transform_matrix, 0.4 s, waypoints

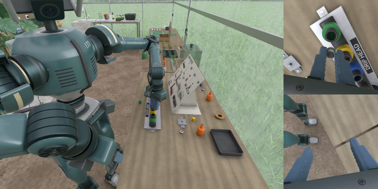R 381 -174 303, -6 43 -90, 99 16 1, 66. L 326 263 131, 0 0 -100, -94 33 0, 16. Base. Camera 579 -326 648, -41 72 -56, 87 49 -1
right matrix: -0.146 0.987 -0.064 0.381 0.891 0.160 0.425 -0.174 0.430 0.005 -0.903 0.303; gripper: 0.066
left matrix: -0.333 -0.943 0.002 0.326 -0.943 0.333 0.000 0.263 0.000 -0.002 -1.000 0.131; gripper: 0.016
base: 0.000 0.000 0.000

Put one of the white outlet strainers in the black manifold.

right matrix: -0.146 0.987 -0.063 0.381 0.891 0.158 0.426 -0.174 0.431 0.006 -0.903 0.303
left matrix: -0.330 -0.944 0.002 0.327 -0.944 0.330 -0.004 0.252 0.003 -0.003 -1.000 0.129; gripper: 0.011
